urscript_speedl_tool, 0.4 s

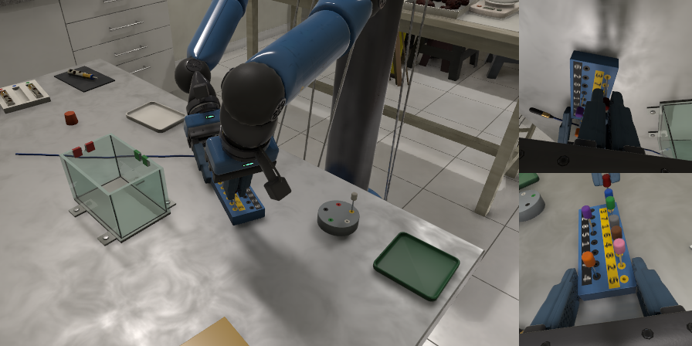R -68 479 661, 32 53 -78, -92 0 -38, 60. L -41 430 547, -15 92 36, -92 0 -39, 9. Camera 1321, 0 59 81, 100 0 0

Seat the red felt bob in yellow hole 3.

speedl(in_tool([0.000, 0.000, 0.000, 0.00, 0.00, 0.00]), a=5) # right
rq_move(120) # right
speedl(in_tool([0.003, 0.001, 0.005, 0.00, 0.00, 0.00]), a=5) # left
rq_move(255) # left
